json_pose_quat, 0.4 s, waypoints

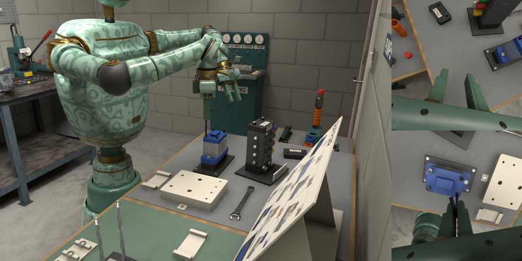R 518 -109 190, 0 0 -100, 45 -89 0, 5. L 516 174 176, 48 -32 -82, -54 -84 0, 30. Base. Camera 908 -1000 506, -41 84 -35, 90 43 0
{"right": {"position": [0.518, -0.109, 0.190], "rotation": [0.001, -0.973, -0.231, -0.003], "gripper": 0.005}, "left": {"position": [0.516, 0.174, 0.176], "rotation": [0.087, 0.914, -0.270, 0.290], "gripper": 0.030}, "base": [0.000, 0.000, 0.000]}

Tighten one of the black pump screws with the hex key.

{"right": {"position": [0.518, -0.111, 0.189], "rotation": [0.000, -0.978, 0.210, -0.001], "gripper": 0.000}, "left": {"position": [0.516, 0.173, 0.176]}, "base": [0.000, 0.000, 0.001]}
